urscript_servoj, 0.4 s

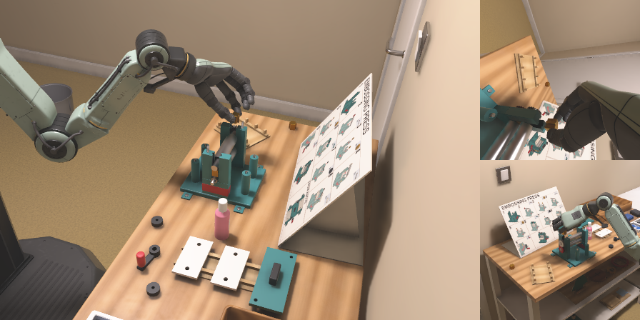R joints -21 23 118 13 -86 -69, 655 256 183, 70 -11 -70, 16 99 0, 25, tips 26 37 149, 27 74 151, 5 88 150, -16 89 145. Torso joints 564. Camera 938 -666 774, -22 76 -61, 95 31 5
servoj([-0.3709, 0.3946, 2.0621, 0.2345, -1.5005, -1.2116])
rq_move(201)
set_thumb([0.026, 0.037, 0.149])
set_index([0.027, 0.074, 0.151])
set_middle([0.005, 0.088, 0.150])
set_ring([-0.016, 0.089, 0.145])
set_torso([0.564])

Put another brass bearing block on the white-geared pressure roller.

servoj([-0.3719, 0.3826, 2.0544, 0.2311, -1.4855, -1.2158])
rq_move(234)
set_thumb([0.026, 0.048, 0.146])
set_index([0.026, 0.063, 0.147])
set_middle([0.006, 0.088, 0.150])
